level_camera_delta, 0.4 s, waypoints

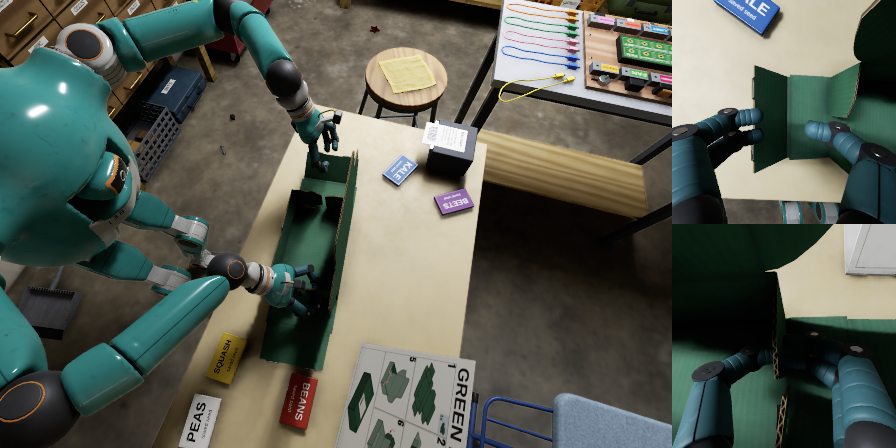R -37 748 162, 70 71 -3, -11 6 -99, 0, tips 0 -9 128, 12 6 129, -12 6 132. L -13 680 500, 39 90 -17, -21 -10 -97, 40, tips 0 29 130, 12 -28 131, -12 -28 131. Base. Camera 769, 0 91 42, 100 0 0

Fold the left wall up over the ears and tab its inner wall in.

R501511500500500502500t500518487i500483491m500483487 L511539524483492505499t500500500i500500500m500500500 B500500500
